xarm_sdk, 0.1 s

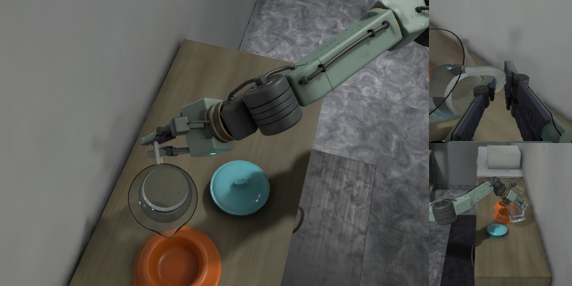R 654 565 171, 45 64 -63, 89 -28 36, 11. Camera 271 646 830, 44 -23 -87, -49 -87 -2
arm.set_servo_cartesian([654.2, 564.7, 171.4, 150.3, -43.9, 94.0])
arm.set_gripper_position(79)

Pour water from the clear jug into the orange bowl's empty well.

arm.set_servo_cartesian([653.2, 566.2, 171.8, 150.7, -44.1, 94.0])
arm.set_gripper_position(0)
